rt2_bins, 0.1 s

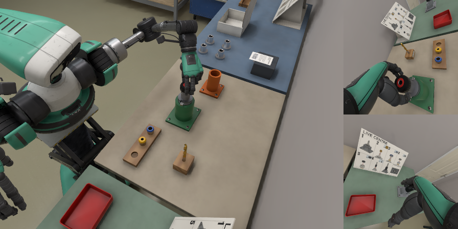R 413 -293 1235, 0 0 -100, 93 -36 0, 96, tips 15 -12 123, 21 106 124, 4 106 125, -13 107 122, -28 104 102. L 460 327 1073, -1 1 -100, -75 66 1, 58, tips 15 -10 124, 24 -83 126, 6 -83 126, -9 -41 62, -22 -40 55. Base. Camera 796 -253 1708, -36 52 -78, 81 59 1

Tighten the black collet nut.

0 128 128 128 128 128 128 0 128 128 128 128 128 128 128 128 128 128 128 128 128 128 128 128 128 128 128 127 169 102 128 128 128 128 128 128 128 128 128 128 128 128 128 128 128 128 128 128
